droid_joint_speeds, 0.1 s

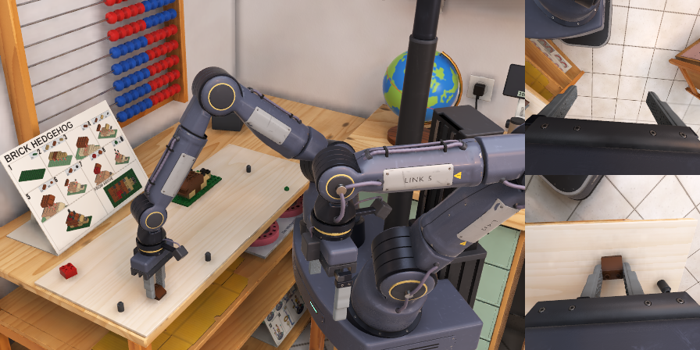R joints -13 55 -16 94 -13 34 56, 501 -169 28, 0 0 -100, 67 74 0, 30. L joints -14 -22 -5 121 -22 85 13, 242 271 337, 0 0 -100, 0 100 0, 110. Torso joints 534. Base. Camera 564 1016 1021, -23 -83 -50, -97 26 1

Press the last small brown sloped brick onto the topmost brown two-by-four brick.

[-0.06, -0.25, -0.01, 0.08, 0.00, 0.17, -0.02, 1.00, 0.00, 0.00, 0.00, 0.00, 0.00, 0.00, 0.00, 0.00, 0.000, 0.000, 0.000, 0.00]
